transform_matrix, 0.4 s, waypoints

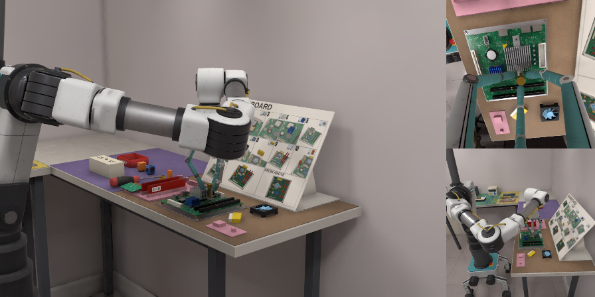R 523 -205 61, 0 0 -100, 76 -65 0, 26, tips 0 -20 199, 16 9 199, -17 9 199. Base. Camera -540 -1380 510, 67 71 -21, 73 -69 0
matrix: 0.651 0.759 0.003 0.523 0.759 -0.651 -0.002 -0.205 0.000 0.003 -1.000 0.061; gripper: 0.026; thumb: 0.000 -0.020 0.199; index: 0.016 0.009 0.199; middle: -0.017 0.009 0.199
base: 0.000 0.000 0.000

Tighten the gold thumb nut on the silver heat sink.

matrix: -0.306 0.952 0.001 0.524 0.952 0.306 0.003 -0.204 0.002 0.002 -1.000 0.061; gripper: 0.019; thumb: 0.000 -0.015 0.199; index: 0.012 0.007 0.199; middle: -0.013 0.007 0.199
